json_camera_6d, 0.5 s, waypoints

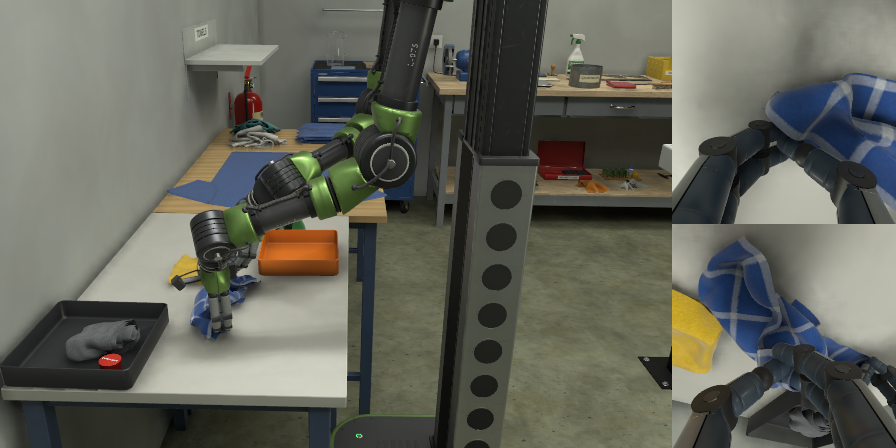R -228 91 1394, -34 93 17, 60 35 -72, 0, tips 0 -3 144, 12 -1 146, -12 3 147. L -235 207 1270, 5 93 36, -30 -33 90, 0, tips 0 3 143, 12 -1 145, -12 -1 146. Base. Camera 686, 1 -93 -37
{"right": {"position": [-0.228, 0.091, 1.394], "rotation": [0.729, 0.142, 0.669, 0.596, 0.348, -0.723], "gripper": 0.000, "thumb": [0.000, -0.003, 0.144], "index": [0.012, -0.001, 0.146], "middle": [-0.012, 0.003, 0.147]}, "left": {"position": [-0.235, 0.207, 1.270], "rotation": [-0.953, 0.149, -0.266, -0.301, -0.327, 0.896], "gripper": 0.000, "thumb": [0.000, 0.003, 0.143], "index": [0.012, -0.001, 0.145], "middle": [-0.012, -0.001, 0.146]}, "base": [0.000, 0.000, 0.000]}

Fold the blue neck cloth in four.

{"right": {"position": [-0.228, 0.090, 1.394], "rotation": [0.729, 0.143, 0.670, 0.597, 0.348, -0.723], "gripper": 0.000, "thumb": [0.000, 0.015, 0.133], "index": [0.012, -0.016, 0.137], "middle": [-0.012, -0.016, 0.137]}, "left": {"position": [-0.234, 0.178, 1.258], "rotation": [-0.953, 0.149, -0.265, -0.300, -0.327, 0.896], "gripper": 0.000, "thumb": [0.000, -0.013, 0.133], "index": [0.012, 0.011, 0.139], "middle": [-0.012, 0.014, 0.138]}, "base": [0.000, 0.000, 0.000]}
